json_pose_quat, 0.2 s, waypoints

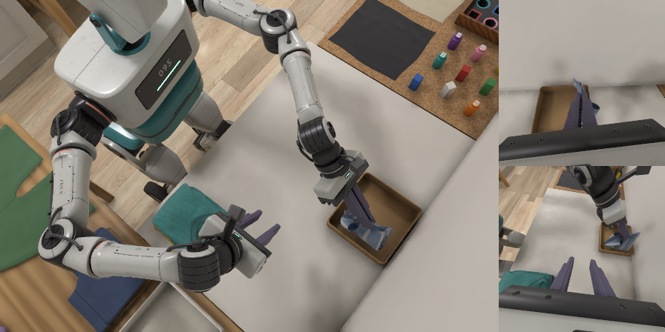R 553 -200 214, 7 57 -82, 99 -14 -1, 39. L 741 -63 134, 67 -22 -71, -13 -98 18, 4. Base. Camera 692 -330 1065, -26 25 -93, 85 52 -10
{"right": {"position": [0.553, -0.200, 0.214], "rotation": [0.200, -0.720, -0.625, -0.226], "gripper": 0.039}, "left": {"position": [0.741, -0.063, 0.134], "rotation": [0.106, 0.923, -0.027, 0.368], "gripper": 0.004}, "base": [0.000, 0.000, 0.000]}

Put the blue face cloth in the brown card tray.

{"left": {"position": [0.741, -0.064, 0.133], "rotation": [0.107, 0.923, -0.027, 0.368], "gripper": 0.002}}
